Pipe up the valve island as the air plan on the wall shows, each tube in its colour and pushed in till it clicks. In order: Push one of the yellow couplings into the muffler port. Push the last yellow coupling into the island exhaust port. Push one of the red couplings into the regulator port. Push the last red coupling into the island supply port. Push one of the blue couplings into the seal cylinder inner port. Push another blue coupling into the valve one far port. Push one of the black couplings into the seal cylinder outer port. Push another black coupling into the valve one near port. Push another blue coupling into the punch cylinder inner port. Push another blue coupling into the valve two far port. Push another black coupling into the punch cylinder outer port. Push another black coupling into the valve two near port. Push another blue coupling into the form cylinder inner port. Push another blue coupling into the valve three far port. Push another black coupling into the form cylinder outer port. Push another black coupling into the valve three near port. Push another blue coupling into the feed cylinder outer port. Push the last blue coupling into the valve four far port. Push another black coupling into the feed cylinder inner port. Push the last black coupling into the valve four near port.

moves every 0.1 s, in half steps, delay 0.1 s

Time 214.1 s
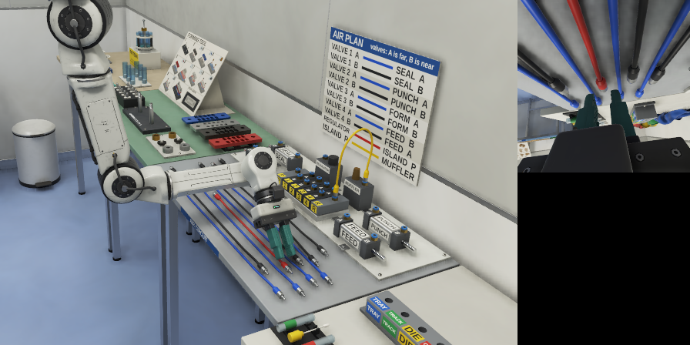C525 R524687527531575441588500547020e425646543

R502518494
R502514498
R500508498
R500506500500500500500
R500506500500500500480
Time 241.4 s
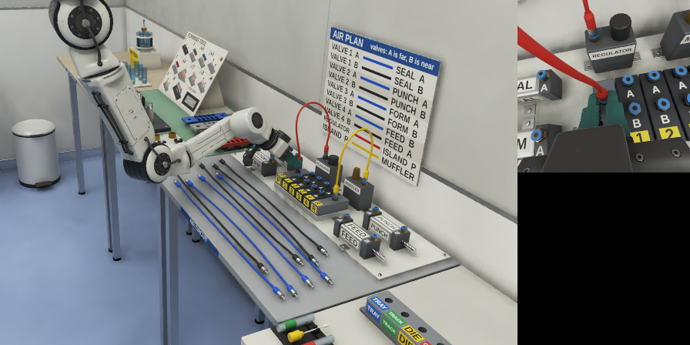C525 R536673637566567535547499412011e439641557

R494546498
R492548496
R492548496
R492540496
R494528498495500510500
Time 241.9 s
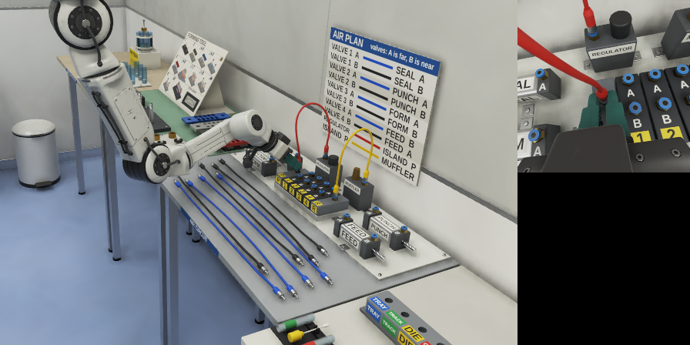C525 R536674637566566535547499412012e438641557

R496516498498500506500
R498506500
R500500500498500502500
R500498500
R500496502500500500500
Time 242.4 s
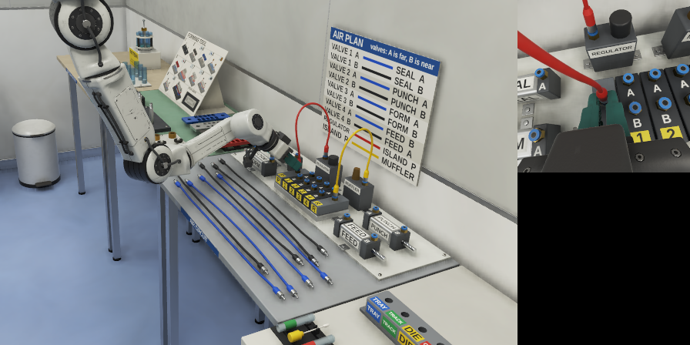C525 R536674637565567535547499412011e439641558

hold
hold
R500498500502500500510
R500498500502500500508
hold
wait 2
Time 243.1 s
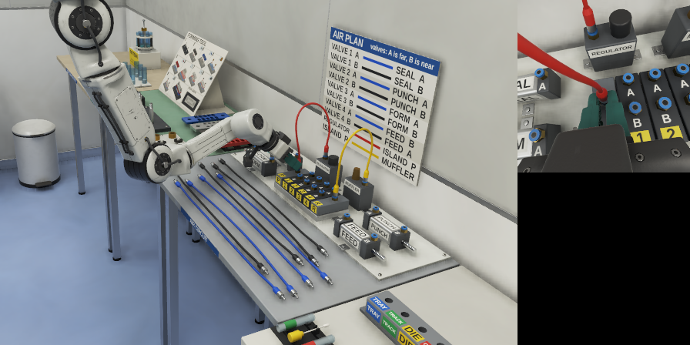C525 R536674637565567535547500412016e439641558

hold
hold
R500502500
hold
hold
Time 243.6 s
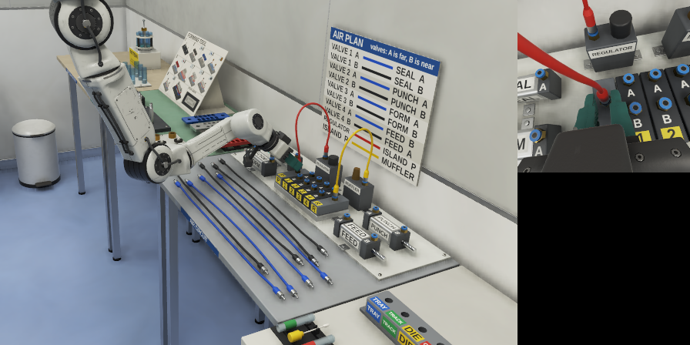C525 R536674637565567535547500412020e439641558

hold
R483486489
R461472480500502502500
R434460468502508508500
R416454461505512516500
R408456462508520529500
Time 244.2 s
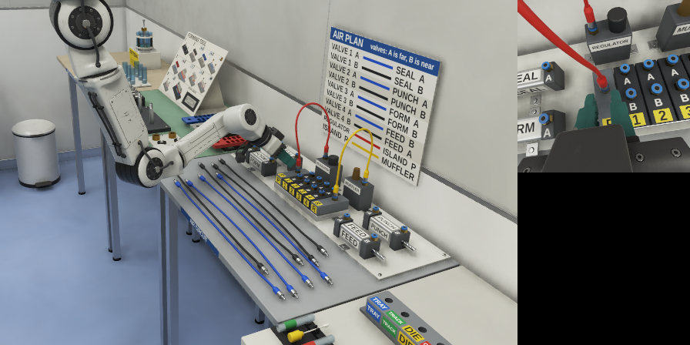C525 R526668632564570533544503410020e430644553

R408464468510526539500
R417476481509530543500
R428484490509530543500
R438492496511530543500
R446496501511530545500
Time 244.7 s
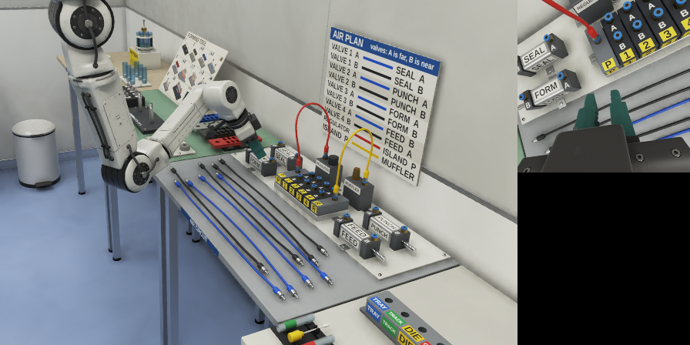C525 R504661626544585528517522404020e427645554

R454500505511530545500e525492510
R459504508511532545500
R463508508511530543500
R465512510511530543500
R471514510511530543500
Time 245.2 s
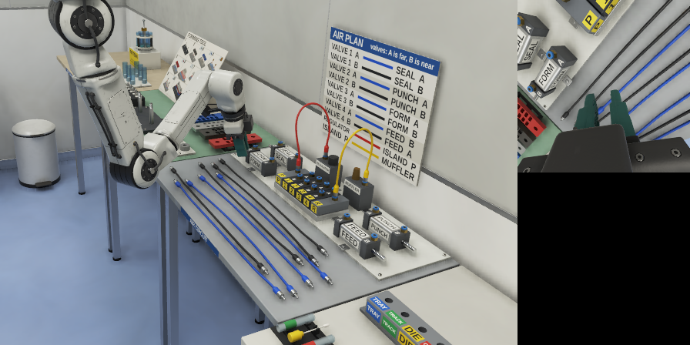C525 R493662628516594529479532407020e432643556

R475514513511530543500
R479518513511528543500
R481520513511528543500
R483522515511530543500
R485522517512530541500
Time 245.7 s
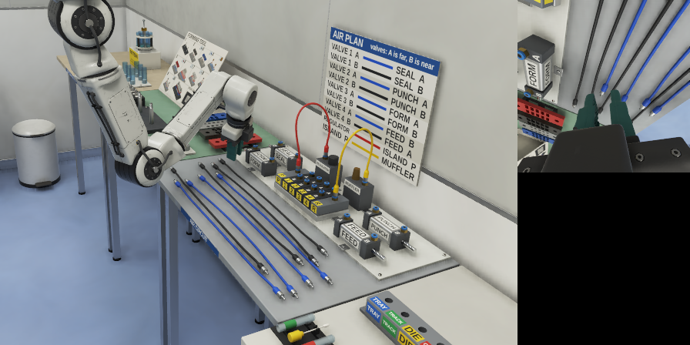C525 R487666631491593537447527419020e434642556

R487526517512530541500
R489526517512530541500
R491524515510526537500
R491520513510522531500
R493516512507516522500
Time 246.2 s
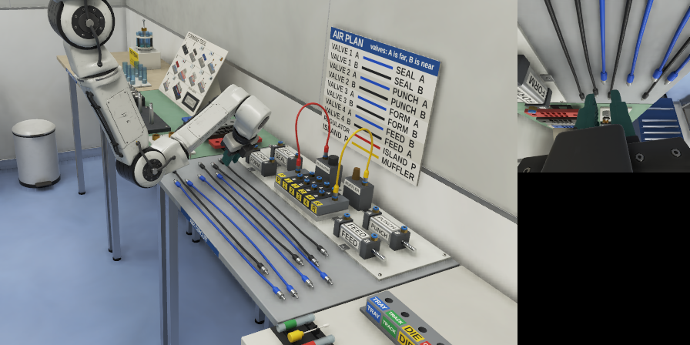C525 R484673636469579552420507441020e434642556

R495512510505512516500
R498506506504506508500
hold
R500500500500500500500
hold
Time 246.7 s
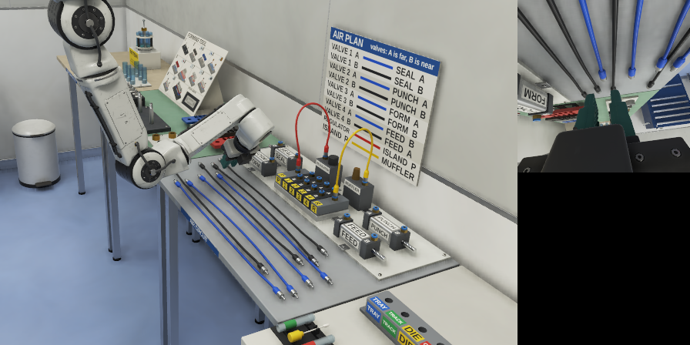C525 R483676637465574557415500447020e434642555

hold
R496504506500500500497
R491510513500502500500
R487518523
R482524529500502500500
R480530533500502500500
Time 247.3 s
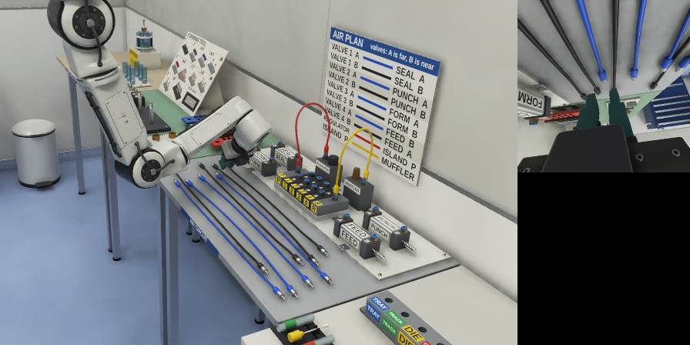C525 R480679642465574557415500448017e433642556

R480532533
R484530529500502500500
R489528523
R491526515
R493524510
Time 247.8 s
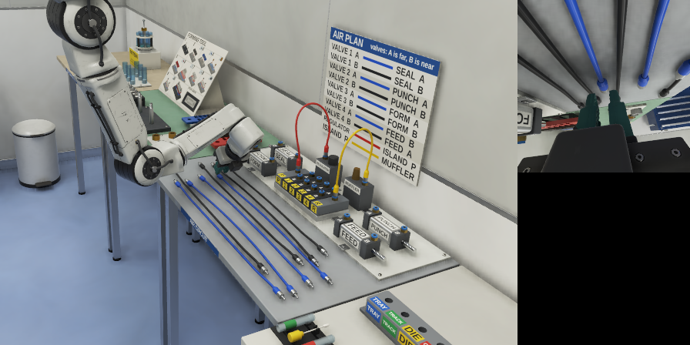C525 R477687649466574558414500449017e433642558

R496518506
R498514502
hold
hold
hold
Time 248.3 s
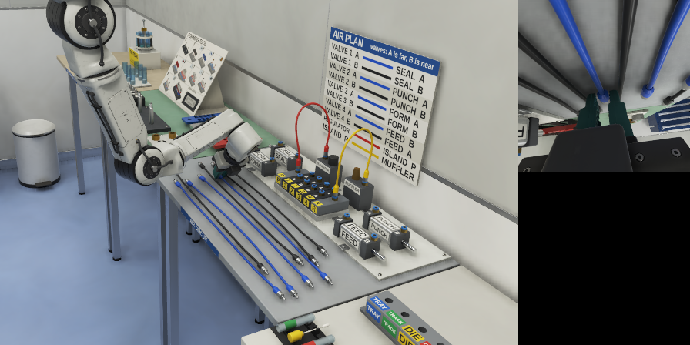C525 R476690650466574558414500449017e433642558

R500500500500502500483
hold
hold
hold
hold
hold
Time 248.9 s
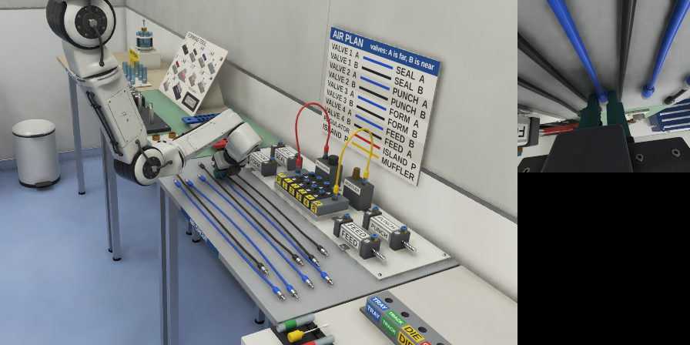C525 R476691650466574558413500450012e433642558

hold
hold
hold
hold
R500476498500496494500
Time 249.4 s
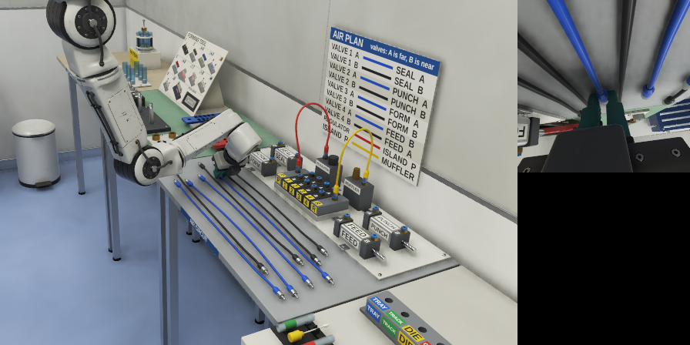C525 R476691650466574558413500450012e433642558

R502450498503494488500
R506434500505488476500
R508432498506482464500
R512436499505478456500
R514444499505476454500
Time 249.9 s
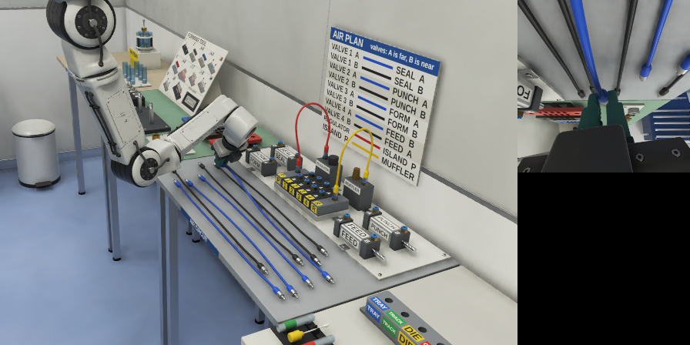C525 R477677649476578558421519442012e430643557

R516454499503476452500
R518460499499478452500
R520466499497478452500
R522472497495478452500
R524476497493480451500
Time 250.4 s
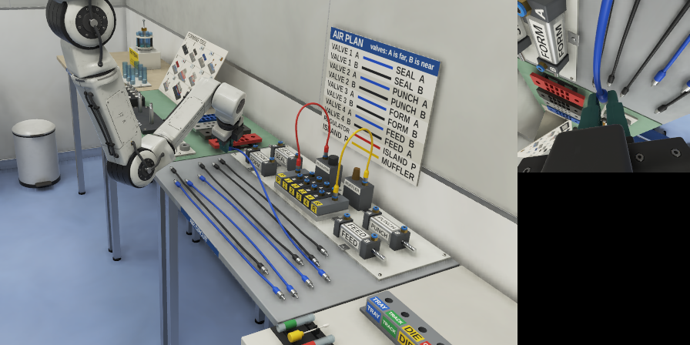C525 R482666649500583555451548427012e428644557

R524480497491480451500
R524484499489478451500
R526488498487478453500
R528492498483478455500
R530496498481478455500
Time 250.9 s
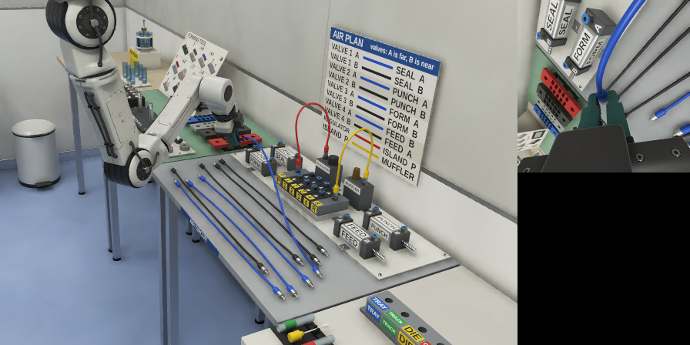C525 R489661648526583549490553416012e426644557

R532498502479478455500
R536500504479478457500e508498500
R546502507476478459500
R559504512474480458500
R577508525474480460500
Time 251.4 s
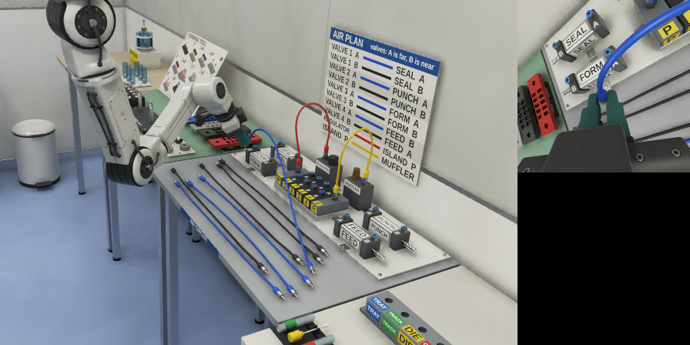C525 R500661649549577541526532409012e429643559

R596508538476480463500
R611510547480482469500
R613510553483486477500
R601514550489492485500
R584516543492494492500
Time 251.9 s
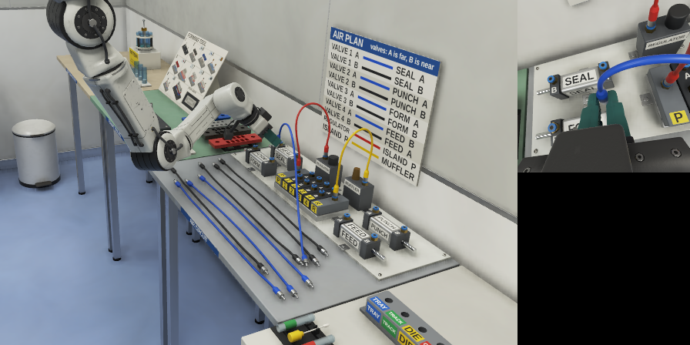C525 R526664661564568535545503411012e446634571

R560518530496496496500
R541518520
R519514511
hold
R500500500500500500500
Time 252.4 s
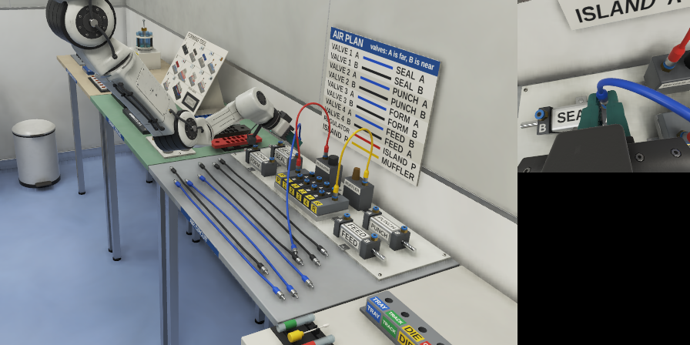C525 R538669667566567535547499412012e452627578

hold
hold
hold
hold
hold
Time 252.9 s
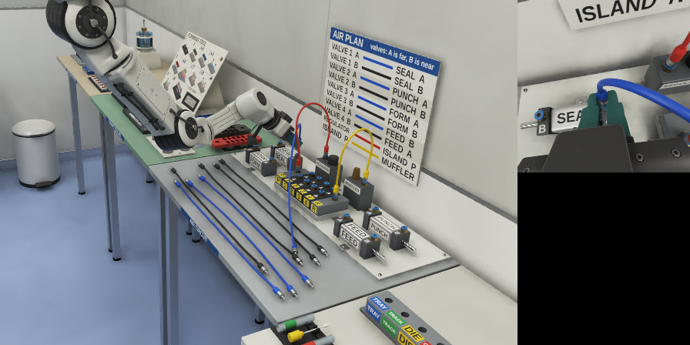C525 R538669667566567535547499412012e452627578

hold
hold
hold
hold
R498504498
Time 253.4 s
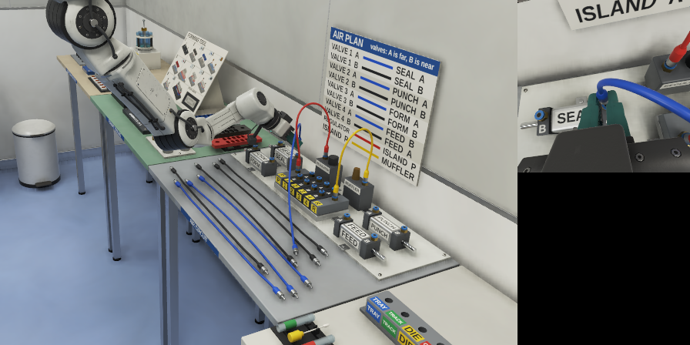C525 R538669667565567535547499412012e452627578

R498508498500500498500
R498510498
R498510500
R500510500
R500508500
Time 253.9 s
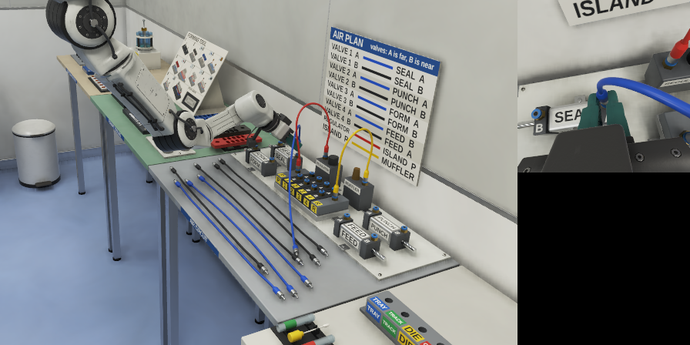C525 R538671667566566535547499412012e452628578

R500508498
R498508498500500502500
hold
hold
hold
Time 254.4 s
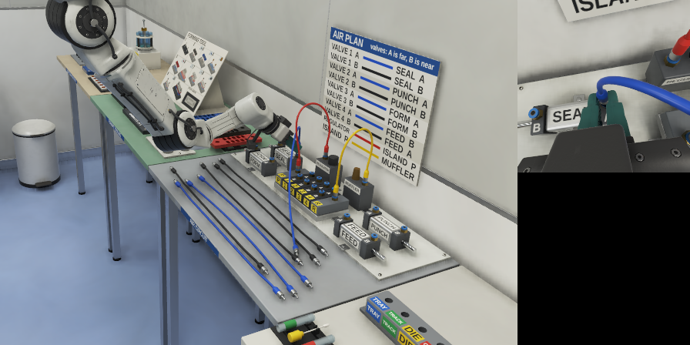C525 R538672667566566535547499412012e452628578

hold
hold
R498512498
R496518498498500504500
R496522498
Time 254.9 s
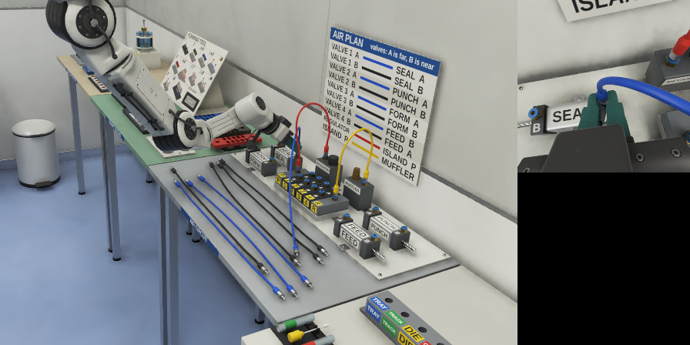C525 R538673667566566535547499412012e452628578

R496524498496500506500
R494528496
R494532496496500508500
R494536496
R492532496
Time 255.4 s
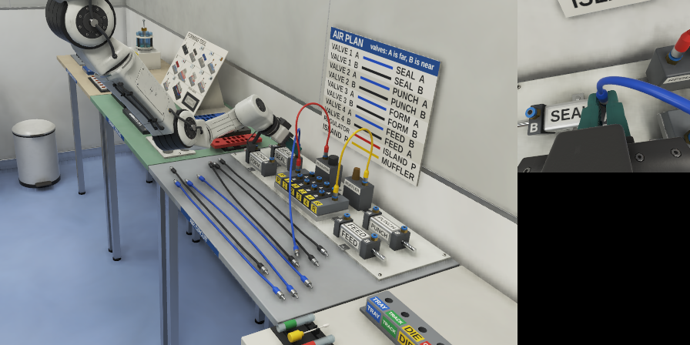C525 R538674667566567535547499412012e452627578

R492536496496500508500
R492538496
hold
hold
R494526496496500506500e506498498
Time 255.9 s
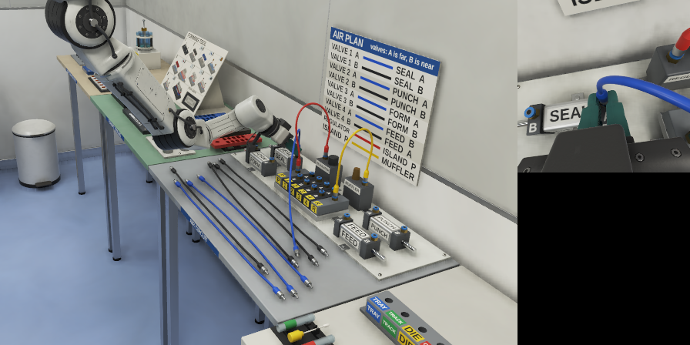C525 R538674667566567535547499412012e452627578

R496514498498500504500
R498506498498500502500
R500498500500500502500
R500496500500500500500
hold
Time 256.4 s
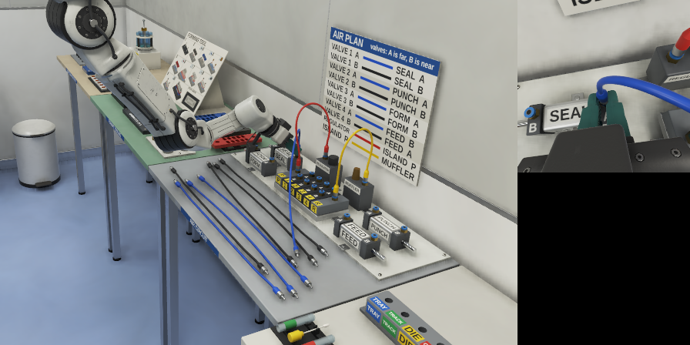C525 R538674667566567535547500412012e452628577

hold
hold
hold
R500494500500500500500
R500496500500500500510
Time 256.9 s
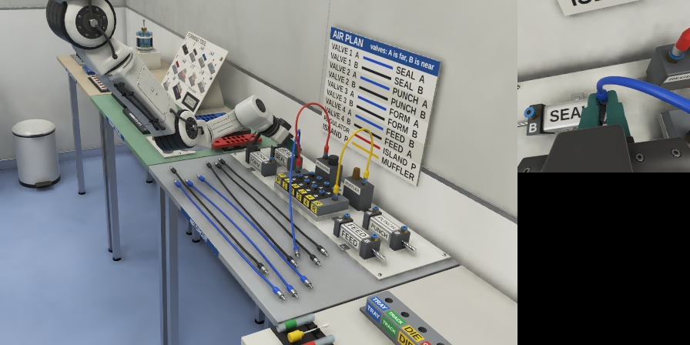C525 R538674667566567535547499412012e452627577

R500496500500500500508
R500498500
hold
hold
hold
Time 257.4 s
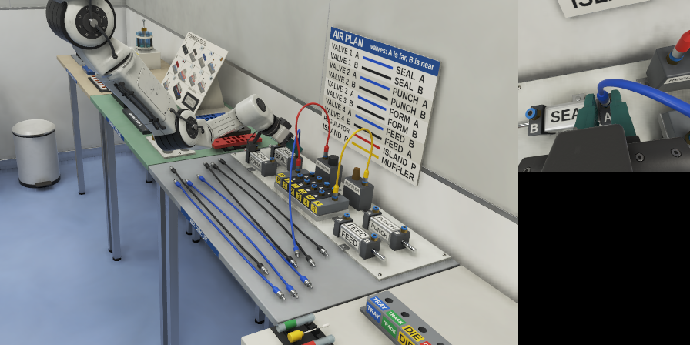C525 R538674667566567535547499412020e453627578

hold
hold
hold
hold
hold
